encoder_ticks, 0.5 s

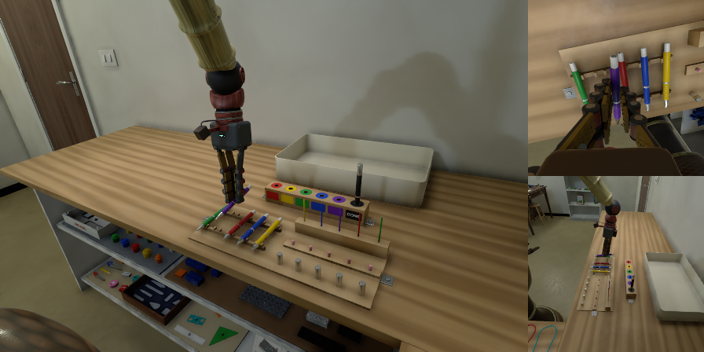R joints -8 43 24 74 -2 49 28, 656 79 82, -16 -5 -99, -31 -94 10, 11. Torso joints 293. Base. Camera 100 -235 436, 83 35 -44, 36 -93 -7
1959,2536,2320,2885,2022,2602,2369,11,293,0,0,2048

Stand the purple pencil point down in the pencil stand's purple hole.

1935,2432,2411,2937,1596,2475,2928,0,293,0,0,2048
